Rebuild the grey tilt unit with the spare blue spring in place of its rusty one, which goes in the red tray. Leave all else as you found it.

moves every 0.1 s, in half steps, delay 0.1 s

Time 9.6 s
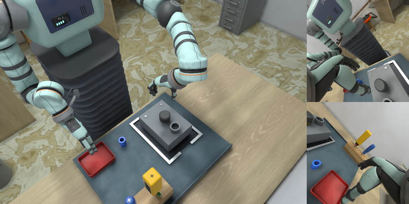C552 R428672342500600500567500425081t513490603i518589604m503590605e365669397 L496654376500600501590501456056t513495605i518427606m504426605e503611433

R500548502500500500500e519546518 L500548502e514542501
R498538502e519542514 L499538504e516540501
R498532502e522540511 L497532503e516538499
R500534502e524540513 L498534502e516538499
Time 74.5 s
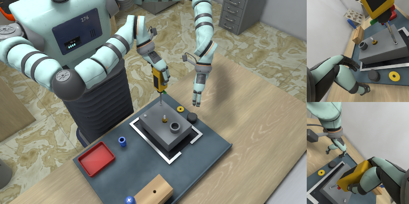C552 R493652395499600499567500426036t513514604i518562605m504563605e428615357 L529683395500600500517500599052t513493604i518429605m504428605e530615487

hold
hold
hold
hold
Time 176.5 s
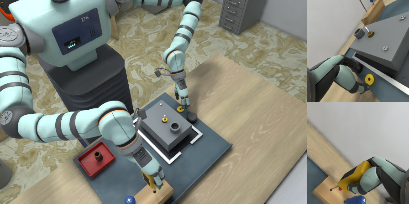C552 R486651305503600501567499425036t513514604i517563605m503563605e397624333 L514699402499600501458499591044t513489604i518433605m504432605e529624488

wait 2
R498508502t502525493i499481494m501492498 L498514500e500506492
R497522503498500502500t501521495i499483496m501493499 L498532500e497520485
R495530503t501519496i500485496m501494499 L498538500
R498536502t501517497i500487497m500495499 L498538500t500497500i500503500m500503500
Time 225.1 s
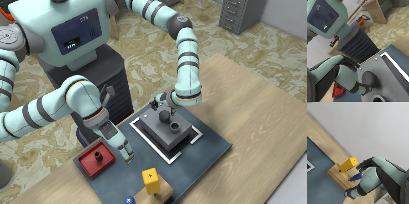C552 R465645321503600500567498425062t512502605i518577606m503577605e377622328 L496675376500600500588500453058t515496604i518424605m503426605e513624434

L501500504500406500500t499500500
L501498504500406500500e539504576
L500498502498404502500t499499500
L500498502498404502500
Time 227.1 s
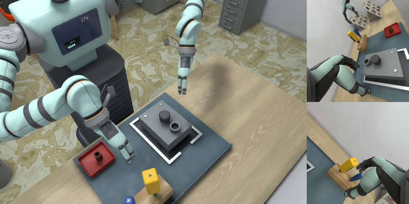C552 R465645321502600500567498425062t512502605i518577606m503577605e377622327 L513660394499600500509500600058t513496605i518425606m503425606e530606489

hold
hold
hold
hold
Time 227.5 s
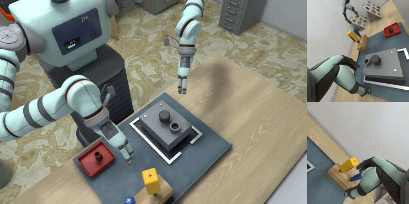C552 R465645321502600500567498425062t512502605i518577606m503577605e377622327 L513660394500600500509500600058t513496605i518425606m503425606e530606489

hold
hold
hold
hold
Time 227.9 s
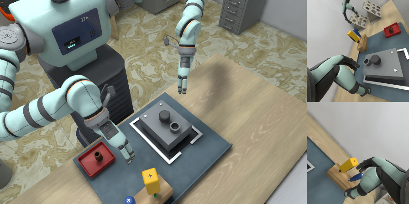C552 R465645321502600500567498425062t512502605i518577606m503577605e377622327 L513660394500600500509500600058t513496605i518425606m503425606e530606489

done
